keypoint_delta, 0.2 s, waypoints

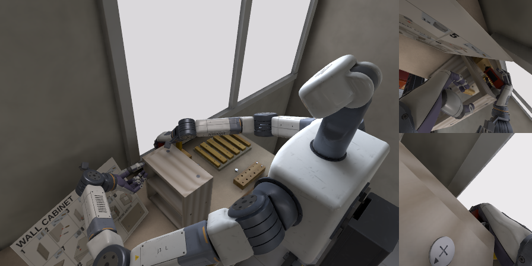R -130 875 907, -5 100 4, -82 -7 56, 59, tips 15 10 124, 21 84 125, 4 83 126, -12 85 121, -27 88 109. L -192 785 715, 72 -6 69, -4 -100 -4, 37, tips 15 -21 125, 23 -73 126, 6 -72 125, -10 -40 66, -22 -39 59. Base. Camera 1031, 2 64 77, 100 -4 0

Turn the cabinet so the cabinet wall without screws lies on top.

R500500500496500503504500498t500500500i500500500m500501500r500499500l499499499 L500500500500504500500495500t500500500i500500500m500501500r500500500l501500499 B500500500
